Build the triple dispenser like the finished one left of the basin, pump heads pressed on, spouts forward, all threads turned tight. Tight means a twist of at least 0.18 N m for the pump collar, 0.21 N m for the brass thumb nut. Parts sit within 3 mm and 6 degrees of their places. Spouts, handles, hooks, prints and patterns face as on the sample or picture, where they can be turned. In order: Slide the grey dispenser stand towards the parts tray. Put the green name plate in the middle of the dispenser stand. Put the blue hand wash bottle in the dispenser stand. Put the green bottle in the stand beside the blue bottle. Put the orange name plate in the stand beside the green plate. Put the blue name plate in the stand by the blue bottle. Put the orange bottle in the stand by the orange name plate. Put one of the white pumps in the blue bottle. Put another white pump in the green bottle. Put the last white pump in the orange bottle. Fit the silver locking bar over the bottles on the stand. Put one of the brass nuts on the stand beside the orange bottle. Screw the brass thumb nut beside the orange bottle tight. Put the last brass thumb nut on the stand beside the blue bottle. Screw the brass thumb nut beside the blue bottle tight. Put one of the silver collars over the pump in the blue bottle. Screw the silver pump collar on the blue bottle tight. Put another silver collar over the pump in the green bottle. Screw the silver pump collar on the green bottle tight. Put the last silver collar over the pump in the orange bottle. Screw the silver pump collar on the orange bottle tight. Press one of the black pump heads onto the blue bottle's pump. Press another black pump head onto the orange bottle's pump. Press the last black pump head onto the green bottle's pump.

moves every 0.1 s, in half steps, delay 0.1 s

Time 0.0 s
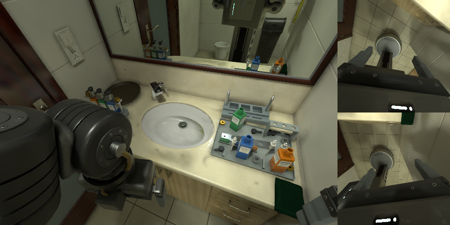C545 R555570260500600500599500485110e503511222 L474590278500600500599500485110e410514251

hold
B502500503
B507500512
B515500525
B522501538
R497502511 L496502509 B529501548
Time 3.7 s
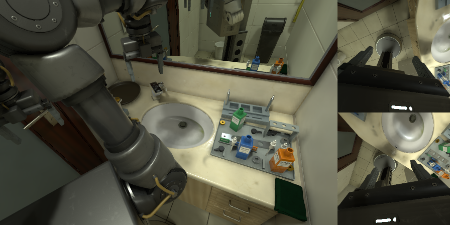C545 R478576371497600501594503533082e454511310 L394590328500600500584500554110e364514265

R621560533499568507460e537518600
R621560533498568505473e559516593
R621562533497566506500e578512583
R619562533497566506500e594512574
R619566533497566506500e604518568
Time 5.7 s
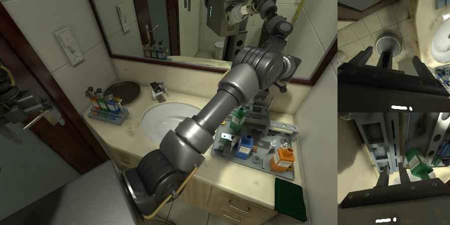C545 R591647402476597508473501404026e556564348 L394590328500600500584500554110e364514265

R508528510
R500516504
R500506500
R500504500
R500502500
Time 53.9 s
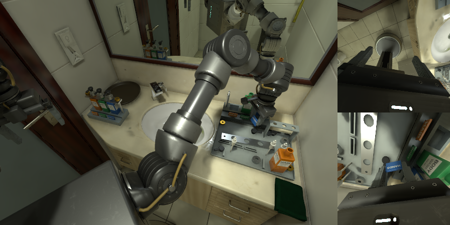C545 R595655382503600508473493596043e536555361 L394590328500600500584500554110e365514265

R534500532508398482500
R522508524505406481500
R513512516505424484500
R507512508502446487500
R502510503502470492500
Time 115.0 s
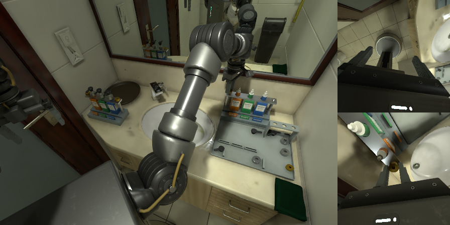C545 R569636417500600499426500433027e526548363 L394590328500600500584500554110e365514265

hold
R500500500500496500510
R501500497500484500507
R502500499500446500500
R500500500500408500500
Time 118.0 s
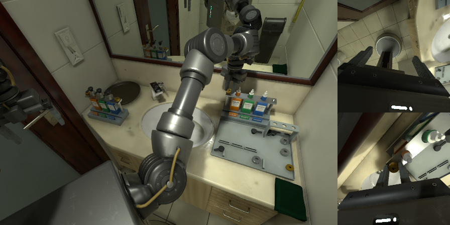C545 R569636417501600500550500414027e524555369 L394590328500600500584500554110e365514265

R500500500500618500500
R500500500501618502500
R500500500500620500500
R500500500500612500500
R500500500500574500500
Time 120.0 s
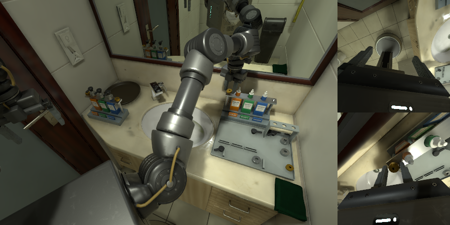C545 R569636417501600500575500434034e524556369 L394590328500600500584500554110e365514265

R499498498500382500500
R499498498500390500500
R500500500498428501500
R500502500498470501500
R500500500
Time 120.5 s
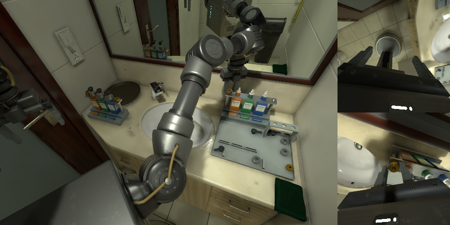C545 R569636417500600500599500512034e524562372 L394590328500600500584500554110e365514265

hold
hold
hold
R500500500500504500487
R500500500500516500500
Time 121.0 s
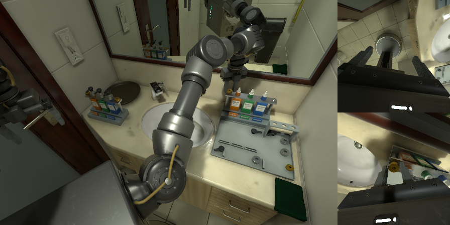C545 R569636417500600500599500512034e525562372 L394590328500600500584500554110e365514265

R500500500500552500500
R500498500500592500500e491474489
R500498500500614500500
R499498498500618500500
R499498498500618500494
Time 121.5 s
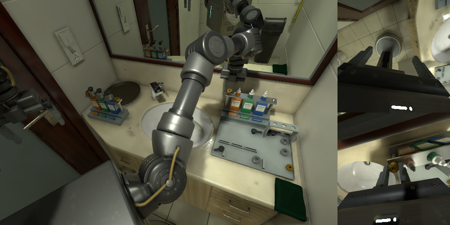C545 R569636417500600500586500450027e524558370 L394590328500600500584500554110e365514265

R499498498500618500500
R499498498500618500500
R499500498500618500500
R499500498500616500500e507474480
R500500500500618500500
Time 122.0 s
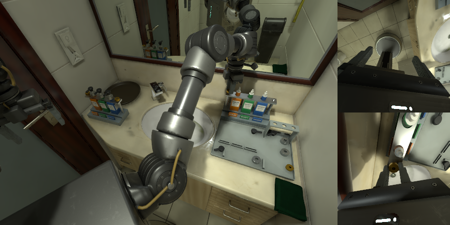C545 R569636417501600500500500400027e524552367 L394590328500600500584500554110e365514265

R498500501500618500500
R498500501501610502500
R498498501501572502500
R500498500500530500500
hold
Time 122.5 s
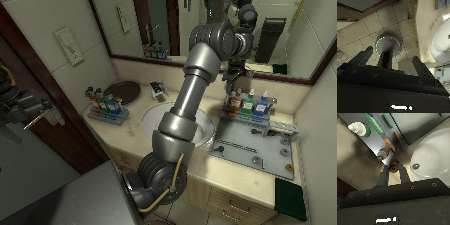C545 R569636417500600500426500433027e526548363 L394590328500600500584500554110e365514265

R500498500500500500500
hold
R498498501500498500510
R498498501500494500507
R498498501500468500500
R499498498500426500500
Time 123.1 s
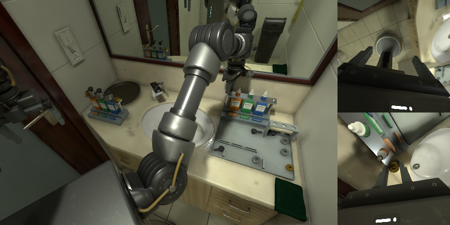C545 R569636417500600499428500430036e526548363 L394590328500600500584500554110e365514265

R501500497500396500500
R500500500501384502500
R500500500501384502500e498516513
R500500500500382500500
R500500500500382500500
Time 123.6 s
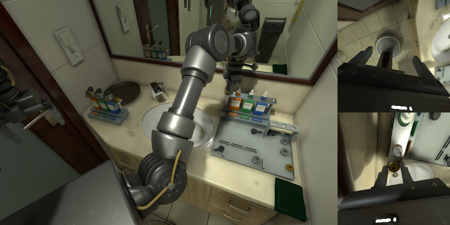C545 R569636417500600500512500401034e524551367 L394590328500600500584500554110e365514265

R499500498500382500500
R499500498500382500500
R500498500500382500500e501524511
R500500500500382500500
R502500499500384500500
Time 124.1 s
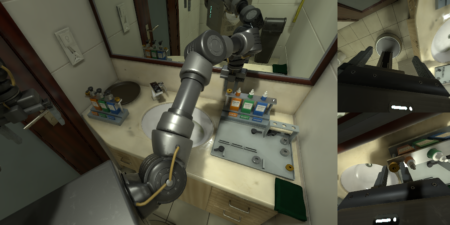C545 R569636417500600501592500460034e523558371 L394590328500600500584500554110e364514265

R499500498500408500500
R499500498500452500500
R497498499500484500500
R500498500
R500498500
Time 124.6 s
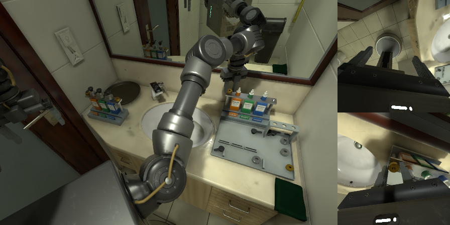C545 R569636417500600501599500513034e524562372 L394590328500600500584500554110e365514265

hold
R500500500500502500487
R500500500500504500500
R499498498500514500500
R499498498500552500500e496482493
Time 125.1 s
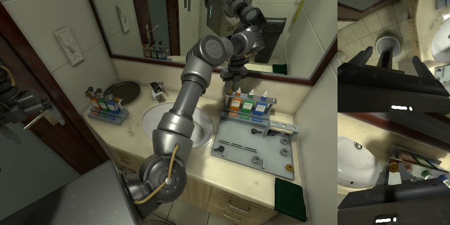C545 R569636417500600501599500510026e524562372 L394590328500600500584500554110e365514265

R500498500500592500500
R500498500500614500500
R500498500500618500500
R499500498500618500500
R499500498500618500500e502470483
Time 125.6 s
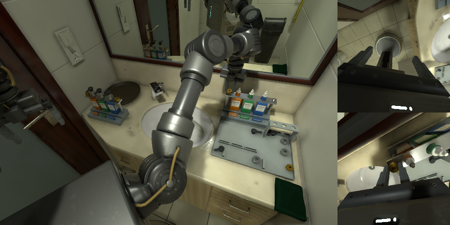C545 R569636417501600500574500433025e524557370 L394590328500600500584500554110e365515265

R499500498500618500500
R499500498500620500500
R499500498500618500500
R500500500501618502500
R500500500501618502500
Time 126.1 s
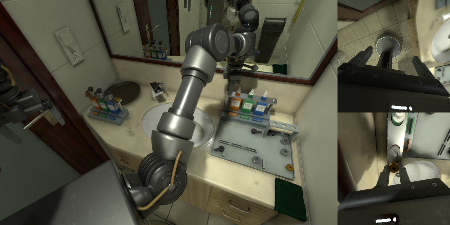C545 R569636417501600500480500402025e524551366 L394590328500600500584500554110e365515265

R500500500500610500500
R500500500500572500500
hold
hold
R500498500500500500500
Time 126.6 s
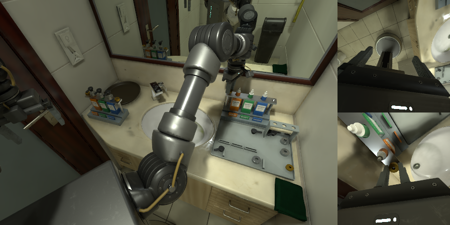C545 R569636417500600499425500433025e526548363 L394590328500600500584500554110e365515265

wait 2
R500498500500496500510
R500498500500486500509
R500498500500448500500e497502504
R499500498500408500500
R500500500500386500500
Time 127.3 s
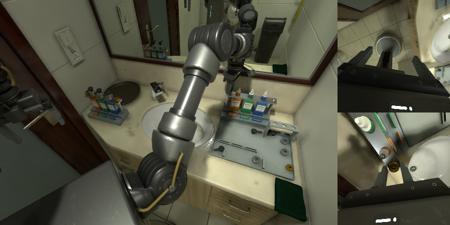C545 R569636417500600499444500417034e526549364 L394590328500600500584500554110e365514265

R498500501500384500500
R498500501500382500500
R499498498500382500500
R499498498498380501500e501518511
R500500500498382501500
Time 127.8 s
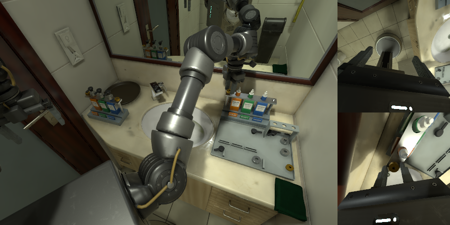C545 R569636417501600500542500409034e523553368 L394590328500600500584500554110e365514265

R500500500501382502500
R502500499500382500500
R500500500500382500500
R499500498500390500500
R499500498500430500500
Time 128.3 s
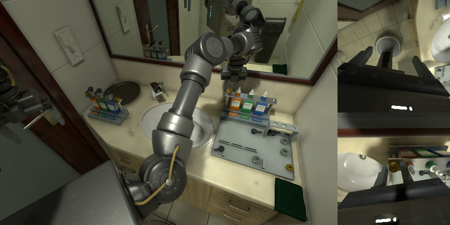C545 R569636417501600500599500490034e524560371 L394590328500600500584500554110e365514265

R499500498500470500500
hold
hold
R500498500
R500498500500504500487
R500498500500506500500
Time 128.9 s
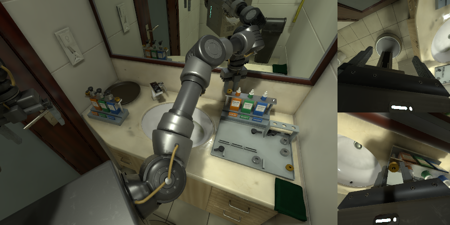C545 R569636417500600501599500512034e524562372 L394590328500600500584500554110e365514265

R500500500500532500500
R500500500500572500500e500478491
R500500500500604500500
R500500500500618500500
R500500500500620500495
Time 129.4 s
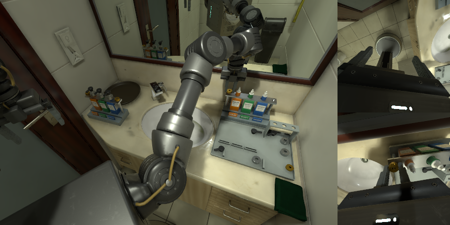C545 R569636417501600500591500459025e524559371 L394590328500600500584500554110e365514265

R500500500500618500500
R500500500500618500500
R500500500500620500500
R500500500500620500500e509472479
R500500500500618500500
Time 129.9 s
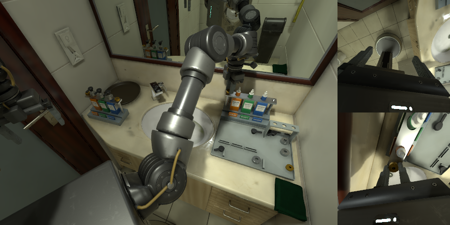C545 R569636417501600500510499401025e524553368 L394590328500600500584500554110e365514265

R500500500501618502500
R500500500501618502500
R500500500500594500500
R500500500500548500500
hold
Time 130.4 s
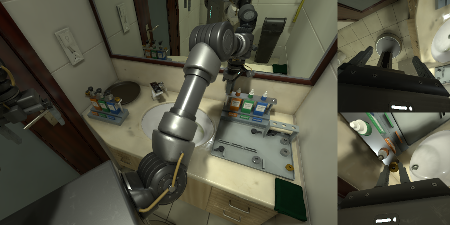C545 R569636417500600499427500432025e526548363 L394590328500600500584500554110e364514265

hold
R500500500500496500510
R500500500500484500509
R500500500500446500500
R500498500500408500500
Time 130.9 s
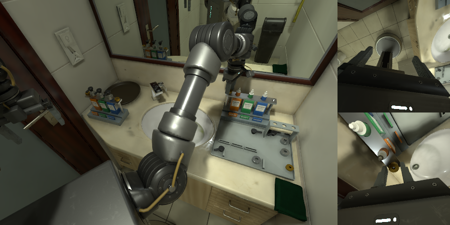C545 R569636417500600499431500428035e527548363 L394590328500600500584500554110e364514265

R500498500500386500500
R500498500500382500500
R499500498500382500500e493516513
R499500498500382500500
R499498498500380500500
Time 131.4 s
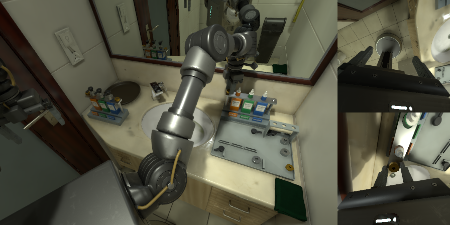C545 R569636417501600500522500402034e524552367 L394590328500600500584500554110e365514265

R500498500500382500500
R500500500498382501500
R500502500498382501500
R500500500500382500500e504524511
R499500498501390502500
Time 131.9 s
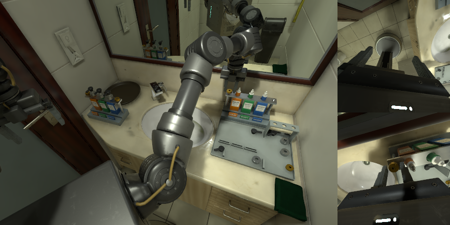C545 R569636417501600500595499470034e524559371 L394590328500600500584500554110e365514265

R499498498500428500500
R499500498500470500500
hold
hold
R500498500
R500498500500504500487
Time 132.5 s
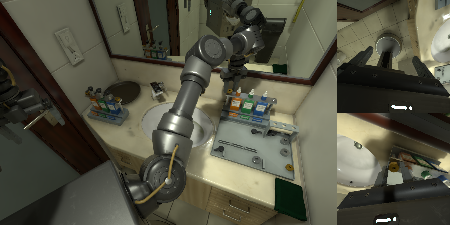C545 R569636417500600501599500512034e524562372 L394590328500600500584500554110e365514265

R500498500500508500500
R500500500500532500500
R500500500500572500500
R500500500500604500500
R500500500500618500495e497468486
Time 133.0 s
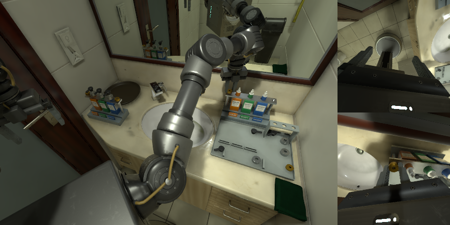C545 R569636417500600500599500489025e524561372 L394590328500600500584500554110e365514265

R500500500500620500500
R500500500500620500500
R500500500500618500500
R500500500500616500500
R500500500500618500500
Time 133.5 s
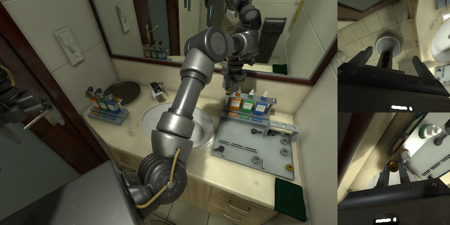C545 R569636417501600500540500408025e524554368 L394590328500600500584500554110e365514265

R500500500500618500500
R500500500500618500500
R500500500500620500500e512478477
R500500500500594500500
R500500500501548502500
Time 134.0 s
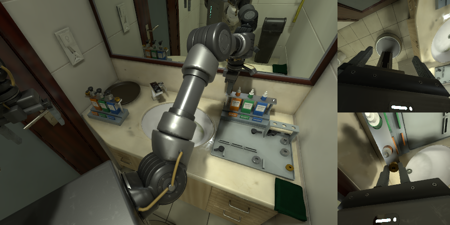C545 R569636417500600499441500419025e526549364 L394590328500600500584500554110e365514265

hold
hold
R500500500500496500510
R500500500500484500509
R500500500500448500500
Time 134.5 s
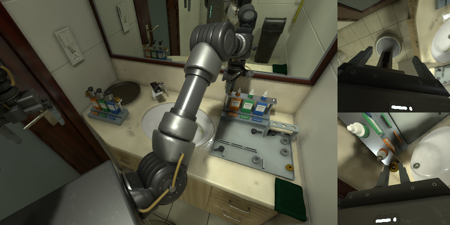C545 R569636417500600499426499433025e527548363 L394590328500600500584500554110e365514265

R500498500500408500500
R500498500500386500500
R500498500500382500500
R499500498500382500500
R499500498500382500500
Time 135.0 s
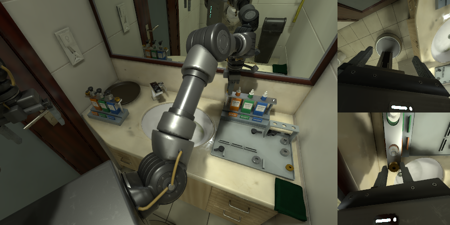C545 R569636417500600499491499400034e525551366 L394590328500600500584500554110e365514265

R499500498500384500500
R500500500500382500500e502522512
R500500500500382500500
R500500500500380500500
R499498498498384501500
